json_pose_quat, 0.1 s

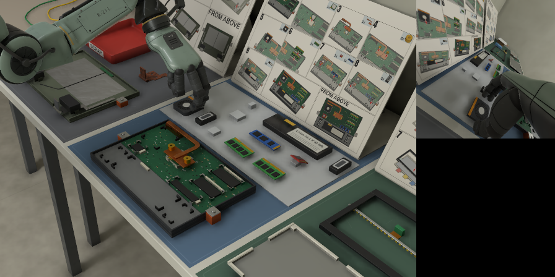R 618 179 35, 1 -1 -100, 39 -92 1, 60, tips 20 16 148, 31 95 150, 8 96 150, -13 48 80. Base. Camera 351 -1024 790, 21 79 -58, 96 -27 -3
{"arm": {"position": [0.618, 0.179, 0.035], "rotation": [0.007, 0.980, 0.198, 0.003], "gripper": 0.060, "thumb": [0.020, 0.016, 0.148], "index": [0.031, 0.095, 0.150], "middle": [0.008, 0.096, 0.150], "ring": [-0.013, 0.048, 0.080]}, "base": [0.000, 0.000, 0.000]}

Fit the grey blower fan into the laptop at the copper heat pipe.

{"arm": {"position": [0.619, 0.179, 0.028], "rotation": [0.006, 0.979, 0.202, -0.001], "thumb": [0.020, 0.017, 0.148], "ring": [-0.013, 0.048, 0.079]}}
